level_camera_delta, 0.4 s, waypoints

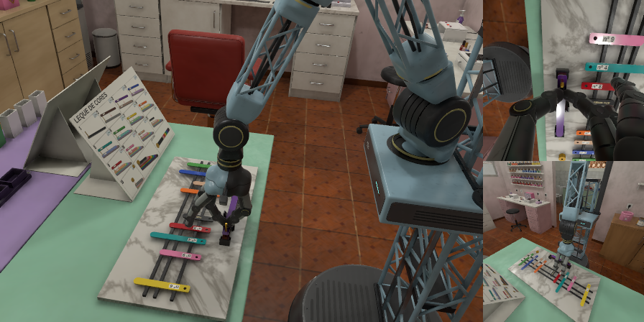R -4 705 768, -1 100 0, -99 -1 15, 0, tips 0 -11 175, 30 94 176, 0 8 178, -30 94 177. Camera 778, 3 56 83, 100 -5 0

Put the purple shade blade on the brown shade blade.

R500516500500500500500t500501498i500517491m500496496r500517491
